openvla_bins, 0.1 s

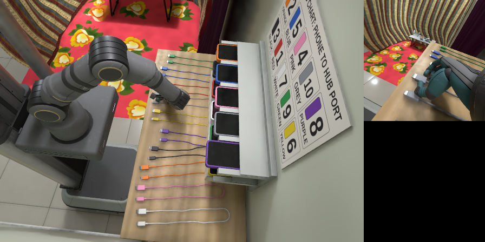R -106 -115 992, -53 32 78, 13 -88 45, 10, tips 16 23 91, 15 55 92, 5 37 62. Base. Camera 832, 4 -46 -89

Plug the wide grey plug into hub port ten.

128 128 129 128 128 128 31 128 128 128 128 128 128 128 128 128 128 128 128
